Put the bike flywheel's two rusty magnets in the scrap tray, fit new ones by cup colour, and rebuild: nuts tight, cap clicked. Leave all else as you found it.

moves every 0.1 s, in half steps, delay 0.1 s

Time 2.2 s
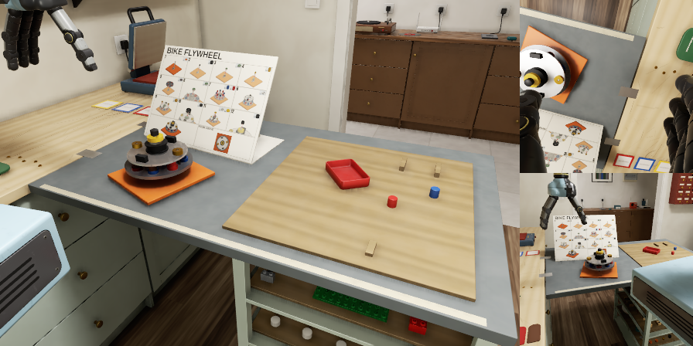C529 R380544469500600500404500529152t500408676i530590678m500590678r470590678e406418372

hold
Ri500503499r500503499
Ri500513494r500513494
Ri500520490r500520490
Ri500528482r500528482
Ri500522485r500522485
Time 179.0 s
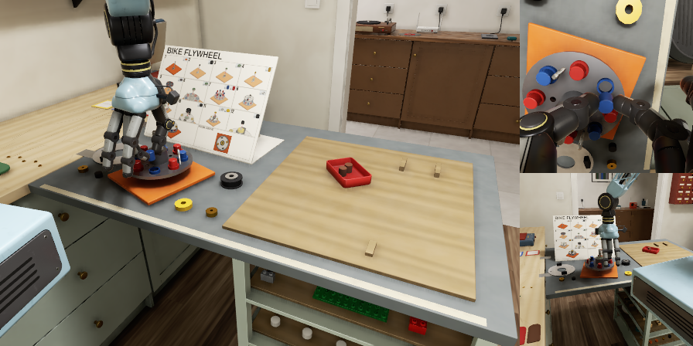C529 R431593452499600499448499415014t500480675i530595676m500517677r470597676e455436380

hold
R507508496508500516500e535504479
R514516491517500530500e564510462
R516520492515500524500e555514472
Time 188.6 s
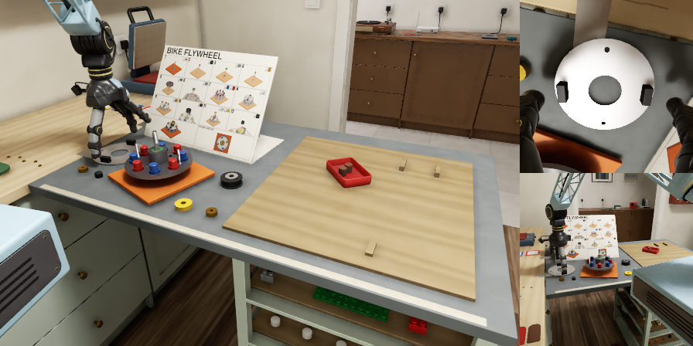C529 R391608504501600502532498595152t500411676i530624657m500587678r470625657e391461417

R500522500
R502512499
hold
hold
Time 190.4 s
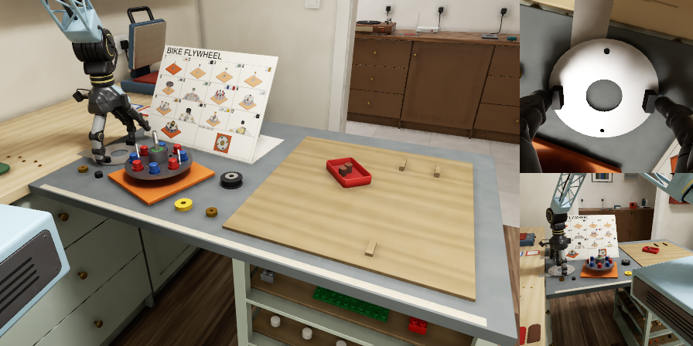C529 R391612504501600502530498595127t500421677i530616664m500571679r470615664e391463418

R500496500i500492505r500492505
R500486500r500492505
R500462500i500497502r500492505
R503440497t500522501i500496502m500472499r500492504
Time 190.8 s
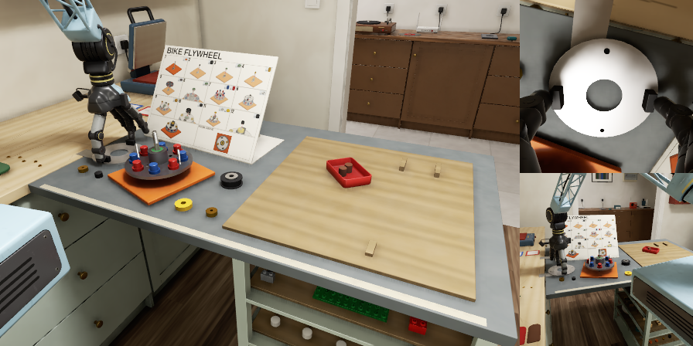C529 R391610504501600502530497595120t500423677i530606671m500566679r470606671e391462418

R512416490t500516501i500495502m500480500
R523398478t500511501i500497501m500486500r500496502
R540400461t500507500i500496502m500490500r500495502
R556412448498502501500t500504500i500495502m500493500r500496501
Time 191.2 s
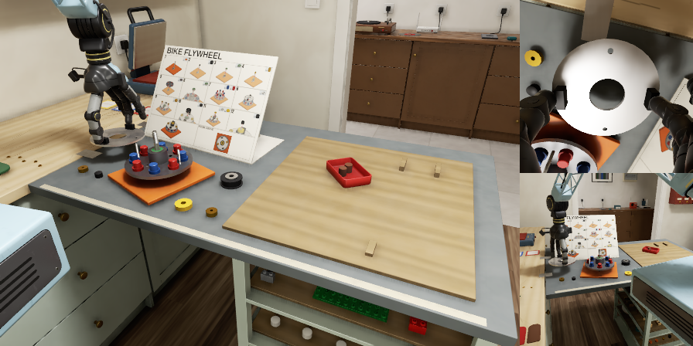C529 R393594502501600503530497595116t500426677i530601673m500565679r470598675e393451410

R568426438i500496502r500499500
R574438433t500508501i500500499m500483500r500505498
R579456426497502500500t500515501m500474499
R582472424t500519502i500501500m500469499r500502499
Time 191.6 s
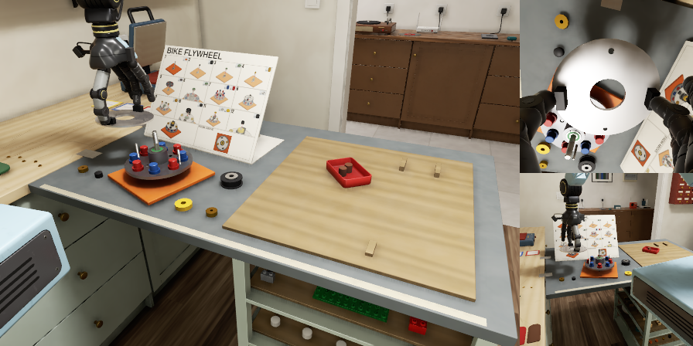C529 R406578489500600503531497595117t500426676i530598675m500566679r470596675e401436397

R584490422499502498500i500498501r500498501
R579504426499502498500i500497502r500496501
R562510440i500496502r500497501
R543506461498502501500
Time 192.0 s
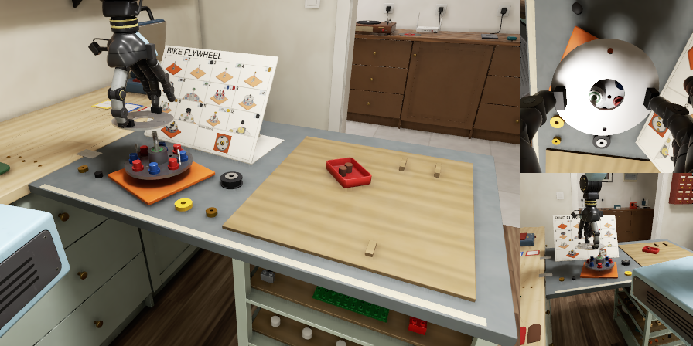C529 R424575473501600503532497595116t500426676i530597675m500565679r470597675e408428387

R525502479
R512500490
R502498496499500498500
hold
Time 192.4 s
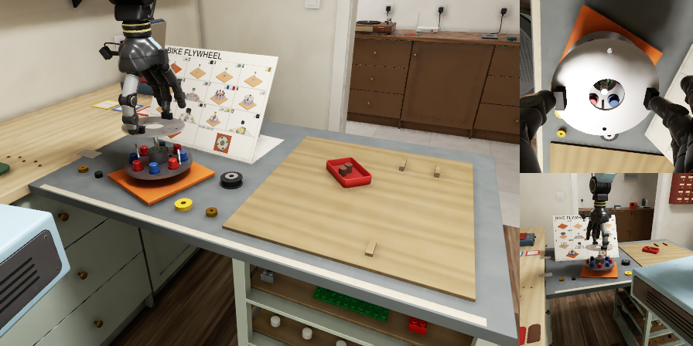C529 R430576467500600502533498594116t500426676i530595676m500565679r470595676e412426384

hold
hold
R500514500
R499530496500498500500
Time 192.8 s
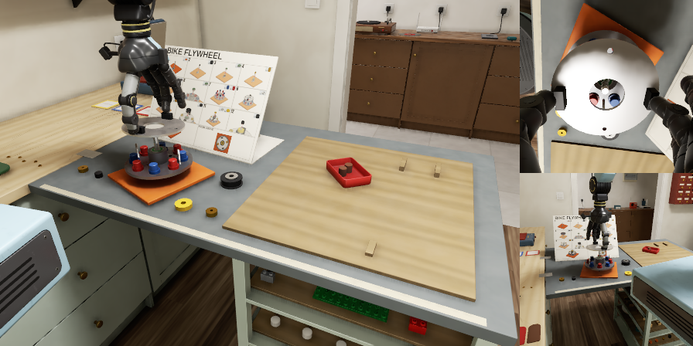C529 R430576467501600502533498594116t500426676i530595676m500565679r470595676e411426384

R499538496
R500538500
R500534500
R500528500
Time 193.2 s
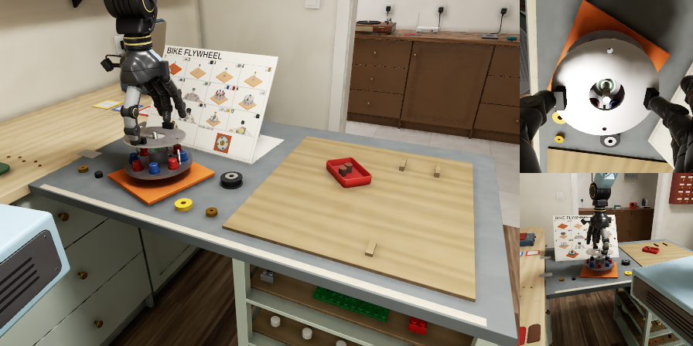C529 R430583467500600502532498595116t500426676i530595676m500565679r470595676e412429388

R500514497
hold
hold
R500498500
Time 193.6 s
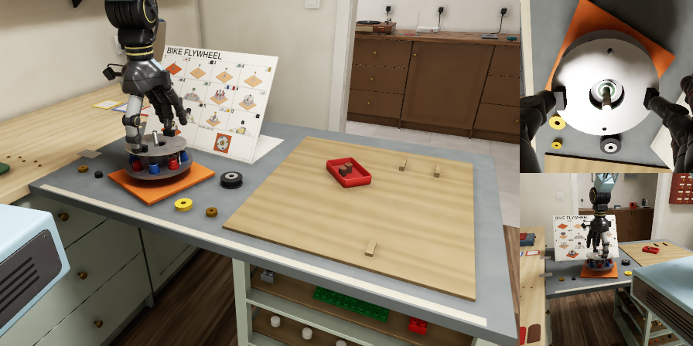C529 R430587467500600502532498595116t500426676i530595676m500565679r470595676e413431391

hold
R500500500
R500502500
R500506500
R500508500
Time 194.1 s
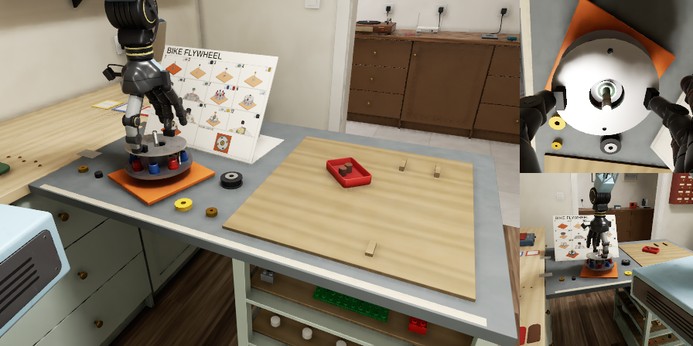C529 R430588467500600502532498595116t500426676i530595676m500565679r470595676e413431391

R500510500
R500510500
R502510499
R502510499
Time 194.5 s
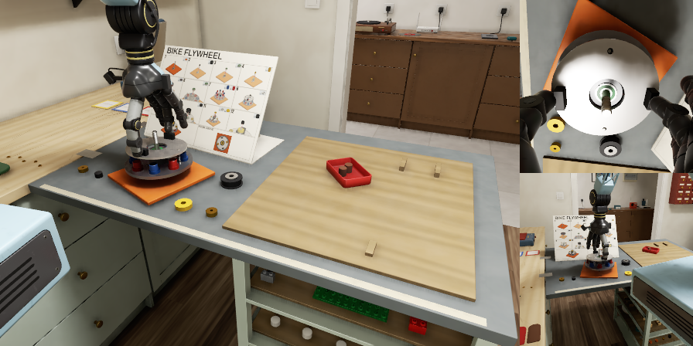C529 R430590467501600502532498595116t500426676i530595676m500565679r470595676e413432392

R500510500
R500510500
R500498500
hold
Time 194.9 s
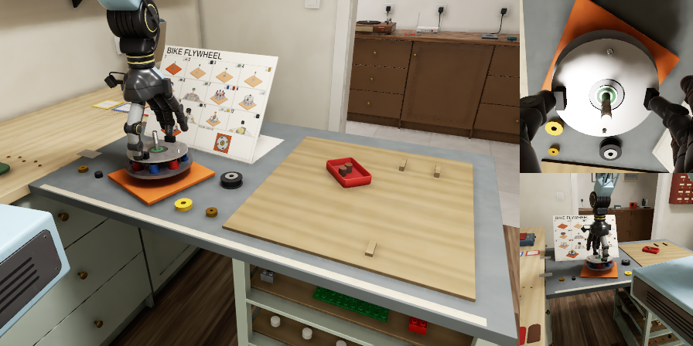C529 R430592467501600502532498595116t500426676i530595676m500565679r470595676e413433394

hold
hold
hold
hold
hold
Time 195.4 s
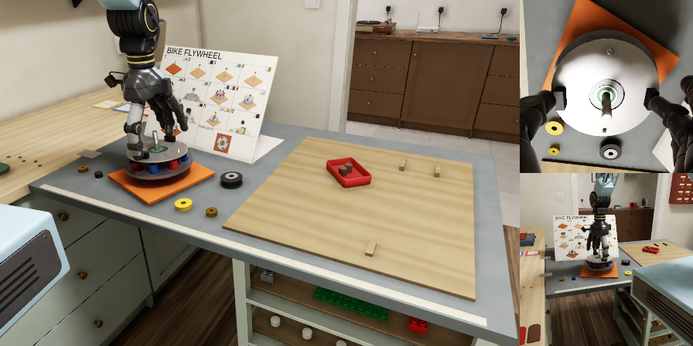C529 R430592467501600502532498595116t500426676i530595676m500565679r470595676e413433393

hold
R500500500
R500502500
R500506500
R500508497
R500498500
